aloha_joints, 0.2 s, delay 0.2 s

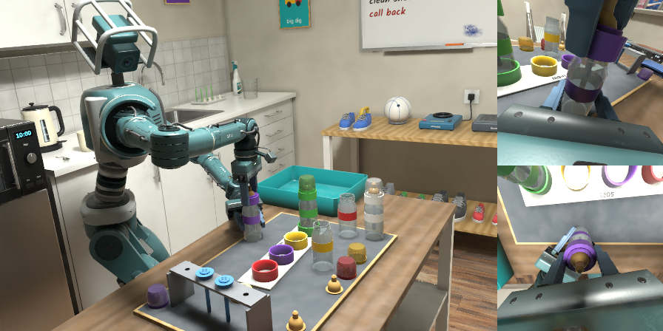R joints 90 79 -95 124 87 -86 -97, 351 -333 943, 0 -1 -100, -62 -79 1, 52. L joints 50 -12 -94 60 -27 12 -102, 351 -339 860, -1 -98 -19, -100 0 1, 51. Torso joints 401. Base. Camera 51 -1553 1421, 23 93 -29, 96 -26 -8
[0.876, -0.211, -1.636, 1.054, -0.463, 0.209, -1.787, 0.46, 1.572, 1.386, -1.662, 2.172, 1.517, -1.501, -1.689, 0.47, 0.401, 0.000, 0.000, 0.000]

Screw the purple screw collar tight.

[0.868, -0.213, -1.631, 1.047, -0.464, 0.214, -1.794, 0.42, 1.543, 1.390, -1.643, 2.176, 1.503, -1.490, -0.769, 0.43, 0.403, 0.000, 0.000, 0.000]
